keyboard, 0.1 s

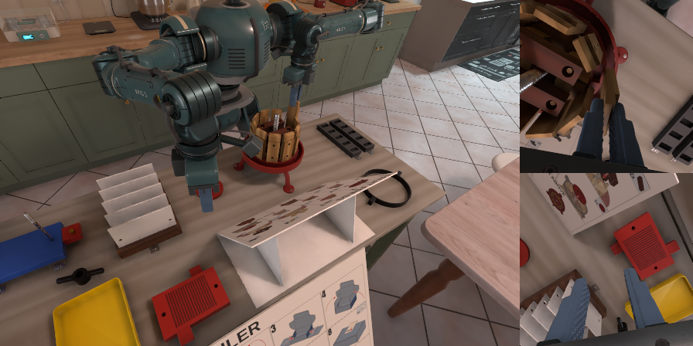R -80 390 314, 0 100 0, 21 0 -98, 36. L 138 434 760, -1 100 0, 65 1 76, 8. Base. Camera 677, 4 71 70, 100 -6 0

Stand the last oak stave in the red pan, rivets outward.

L> a3 f4 s4 x8
